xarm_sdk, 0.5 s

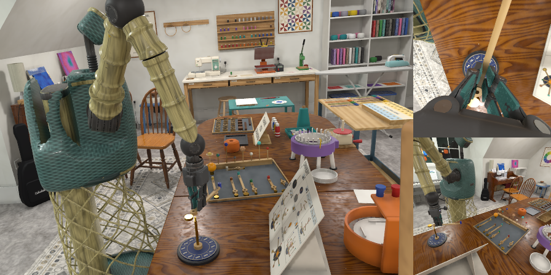R 358 -577 939, 1 0 -100, 71 -70 0, 12. Base. Camera 132 -1646 1560, 24 92 -32, 96 -27 -8
arm.set_servo_cartesian([357.8, -576.6, 939.2, 179.9, -0.3, 45.6])
arm.set_gripper_position(87)
base.move(0.0, 0.0, 0.0)

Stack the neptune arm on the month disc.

arm.set_servo_cartesian([359.9, -585.4, 924.3, 179.8, -0.2, 45.7])
arm.set_gripper_position(0)
